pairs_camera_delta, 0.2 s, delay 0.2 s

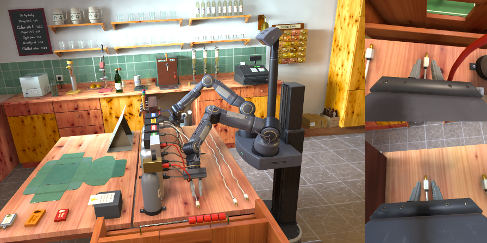R -49 42 2201, -3 59 81, 99 -9 10, 25. L 70 350 1308, 11 96 -27, -99 9 -9, 25. Base. Camera 823, -5 -94 -33

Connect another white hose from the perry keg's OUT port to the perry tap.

R: position x=+0 y=+20 z=+12 | L: position x=+1 y=+24 z=-2 | base forward=+0 left=+0 turn_left=+0.0
